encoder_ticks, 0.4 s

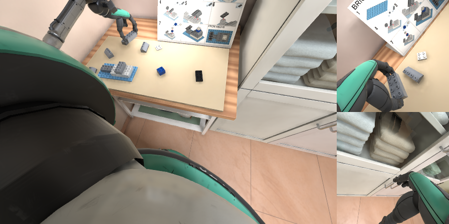R joints 97 80 -97 111 -121 58 -129, 526 -358 116, -1 0 -100, 99 -17 -1, 96, tips 15 -12 123, 21 106 124, 4 106 125, -13 107 122, -28 104 102. L joints 15 67 8 78 75 -65 -18, 503 581 95, 0 0 -100, -100 4 0, 57, tips 15 -10 125, 24 -82 125, 6 -83 125, -10 -42 56, -22 -42 51. Torso joints 235. Base. Camera 111 40 465, 33 30 -90, 56 -82 -8
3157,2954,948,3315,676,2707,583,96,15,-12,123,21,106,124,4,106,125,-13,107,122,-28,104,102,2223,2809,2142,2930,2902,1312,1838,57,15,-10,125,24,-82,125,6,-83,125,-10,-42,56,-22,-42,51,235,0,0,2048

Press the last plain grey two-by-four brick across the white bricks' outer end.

3157,2954,948,3316,675,2706,583,96,15,-12,123,21,106,124,4,106,125,-13,107,122,-28,104,102,1905,2683,2472,3234,2746,1229,2067,42,19,-54,112,22,-58,121,6,-61,119,-10,-42,56,-21,-41,52,235,0,0,2048
